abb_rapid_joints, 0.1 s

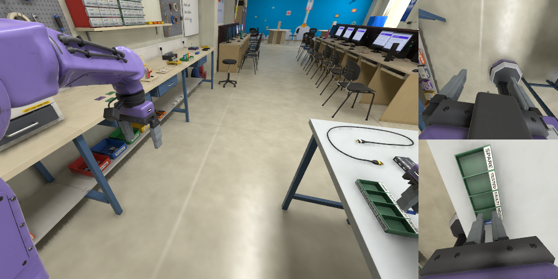R joints 139 43 30 76 99 97 -23, 567 -389 78, 0 0 -100, 8 -100 0, 19. L joints 170 -1 -20 96 31 -89 5, 461 366 183, 0 0 -100, 0 -100 0, 94. Torso joints 606. Base. Camera 135 30 488, 76 28 -59, 34 -94 0
T_ROB_R: MoveAbsJ [139.4,42.6,30.0,76.0,99.1,96.8,-22.8], vmax, fine, tool0;
T_ROB_R: g_MoveTo 19.2;
T_ROB_L: MoveAbsJ [169.7,-1.2,-20.1,95.9,31.1,-89.1,5.3], vmax, fine, tool0;
T_ROB_L: g_MoveTo 94.0;
Set_torso [605.7];
Set_base [0.0,0.0,0.0];

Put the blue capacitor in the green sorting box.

T_ROB_R: MoveAbsJ [140.1,43.1,29.8,76.8,98.9,96.8,-22.6], vmax, fine, tool0;
T_ROB_R: g_MoveTo 14.0;
T_ROB_L: MoveAbsJ [170.1,-1.4,-20.0,96.3,31.1,-89.1,5.4], vmax, fine, tool0;
Set_base [29.0,0.3,1.3];
